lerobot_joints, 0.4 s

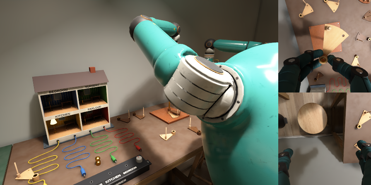R joints 93 95 -56 90 101 -97 -70, 498 -453 958, 0 0 -100, 0 100 0, 126, tips 0 -75 146, 12 74 147, -12 74 147. L joints 142 25 -87 67 -63 89 -121, 497 -110 1030, 4 -3 -100, -98 21 -4, 8, tips 0 13 145, 12 -11 146, -12 -13 147. Torso joints 390. Base. Camera -121 504 1183, 81 -52 -29, -55 -84 -2
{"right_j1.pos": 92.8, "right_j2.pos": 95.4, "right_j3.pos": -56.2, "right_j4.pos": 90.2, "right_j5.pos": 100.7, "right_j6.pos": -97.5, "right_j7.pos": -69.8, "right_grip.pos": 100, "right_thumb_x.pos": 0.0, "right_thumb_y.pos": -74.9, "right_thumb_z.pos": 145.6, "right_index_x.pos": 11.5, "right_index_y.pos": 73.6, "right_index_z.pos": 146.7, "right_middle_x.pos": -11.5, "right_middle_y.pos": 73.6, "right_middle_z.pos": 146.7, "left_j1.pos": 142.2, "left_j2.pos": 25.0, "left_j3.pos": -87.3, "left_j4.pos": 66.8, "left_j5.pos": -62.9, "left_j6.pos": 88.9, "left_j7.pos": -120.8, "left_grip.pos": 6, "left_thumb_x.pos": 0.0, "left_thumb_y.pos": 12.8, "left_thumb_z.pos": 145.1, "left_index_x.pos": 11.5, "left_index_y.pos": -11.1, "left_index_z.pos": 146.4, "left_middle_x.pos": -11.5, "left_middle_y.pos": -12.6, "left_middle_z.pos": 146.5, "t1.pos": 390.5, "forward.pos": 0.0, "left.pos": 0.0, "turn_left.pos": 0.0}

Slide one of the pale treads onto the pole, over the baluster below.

{"right_j1.pos": 92.8, "right_j2.pos": 95.4, "right_j3.pos": -56.2, "right_j4.pos": 90.2, "right_j5.pos": 100.7, "right_j6.pos": -97.5, "right_j7.pos": -69.9, "right_grip.pos": 100, "right_thumb_x.pos": 0.0, "right_thumb_y.pos": -74.9, "right_thumb_z.pos": 145.6, "right_index_x.pos": 11.5, "right_index_y.pos": 73.6, "right_index_z.pos": 146.8, "right_middle_x.pos": -11.5, "right_middle_y.pos": 73.6, "right_middle_z.pos": 146.8, "left_j1.pos": 140.8, "left_j2.pos": 26.1, "left_j3.pos": -87.5, "left_j4.pos": 70.0, "left_j5.pos": -63.9, "left_j6.pos": 86.3, "left_j7.pos": -119.4, "left_grip.pos": 0, "left_thumb_x.pos": 0.0, "left_thumb_y.pos": 6.8, "left_thumb_z.pos": 143.1, "left_index_x.pos": 11.5, "left_index_y.pos": -7.1, "left_index_z.pos": 144.4, "left_middle_x.pos": -11.5, "left_middle_y.pos": -7.1, "left_middle_z.pos": 144.5, "t1.pos": 390.4, "forward.pos": -0.2, "left.pos": 0.1, "turn_left.pos": 0.0}
